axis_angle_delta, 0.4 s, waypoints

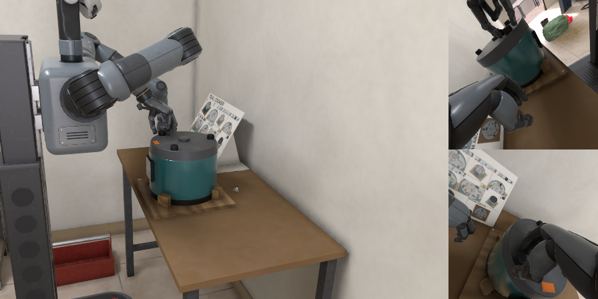R 356 155 233, 0 0 -100, 95 -30 0, 35, tips 16 21 123, 26 72 125, 6 72 125, -13 41 64. L 410 330 114, 1 0 -100, -17 99 0, 29, tips 17 -24 123, 26 -70 125, 6 -69 124, -13 -40 67. Base. Camera 5 -1300 682, 36 87 -33, 93 -37 5

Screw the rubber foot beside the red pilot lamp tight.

right position: 0.0 0.0 0.4; gripper: 4.0; thumb: 0.0 -0.3 0.0; index: 0.0 0.4 0.0; middle: 0.0 0.4 0.0; ring: 0.0 -0.1 0.2
left position: 0.0 0.0 0.0; gripper: 2.9; thumb: 0.0 0.0 0.0; index: 0.0 0.1 0.0; middle: 0.0 0.0 0.0; ring: 0.0 0.0 0.0
base: 0.0 0.0 0.0
